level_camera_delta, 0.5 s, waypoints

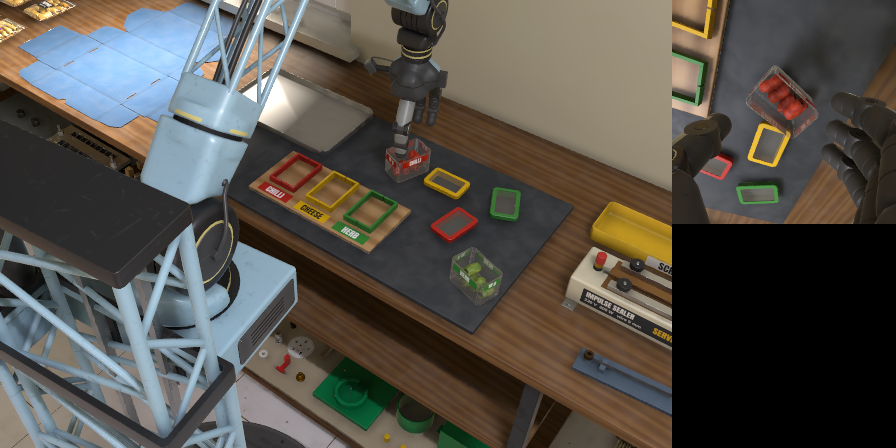R 154 992 1290, 0 100 -1, 35 1 94, 96, tips 0 -66 176, 30 53 178, 0 54 178, -30 53 178. Base. Camera 1119, 0 70 71, 100 0 0

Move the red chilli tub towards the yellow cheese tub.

R498506499501454500486t500510500i500493500m500493500r500493500 B500500500
